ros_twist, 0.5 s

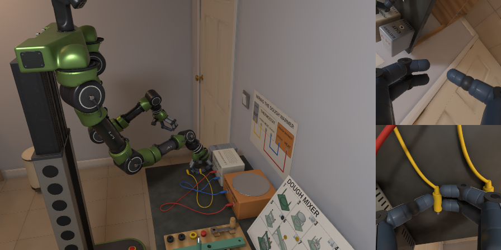R 569 27 859, 1 0 -100, -99 16 -1, 8, tips 0 -14 128, 12 10 130, -12 11 131. L 470 273 1007, 59 -26 -76, -41 72 -56, 23, tips 0 20 129, 12 -20 131, -12 -20 130. Base. Camera 238 -1242 1808, 18 87 -45, 98 -21 -1

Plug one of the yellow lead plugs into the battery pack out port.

right_twist: {linear: {x: 0.001, y: 0.001, z: 0.004}, angular: {x: 0.00, y: 0.00, z: 0.00}}
right_gripper: {position: 0.000}
right_thumb: {thumb_x: 0.000, thumb_y: 0.024, thumb_z: -0.016}
right_index: {index_x: 0.000, index_y: -0.015, index_z: -0.010}
right_middle: {middle_x: 0.000, middle_y: -0.014, middle_z: -0.010}
left_twist: {linear: {x: 0.000, y: 0.000, z: 0.000}, angular: {x: 0.00, y: 0.00, z: 0.00}}
left_gripper: {position: 0.023}
left_thumb: {thumb_x: 0.000, thumb_y: 0.000, thumb_z: 0.000}
left_index: {index_x: 0.000, index_y: 0.000, index_z: 0.000}
left_middle: {middle_x: 0.000, middle_y: 0.000, middle_z: 0.000}
cmd_vel: {linear: {x: 0.000, y: 0.000}, angular: {z: 0.000}}
